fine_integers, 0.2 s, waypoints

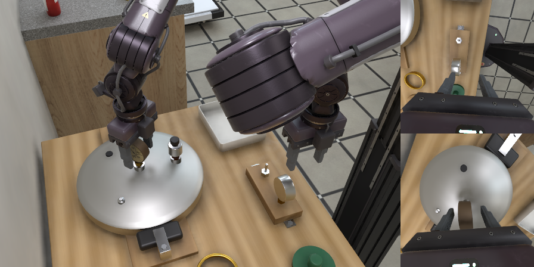R 529 3 115, 0 0 -100, -58 -82 1, 63. L 172 89 152, 0 0 -100, -97 -26 0, 56. Base. Camera 437 628 779, -6 -71 -70, -100 8 0
52936,344,11516,29887,-9505,-48,6335,17206,8887,15194,24924,-19096,85,5606,0,0,0

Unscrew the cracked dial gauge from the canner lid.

53004,393,11484,29877,-9539,-47,7096,17305,8906,15175,24933,-19094,75,5606,14,3,1
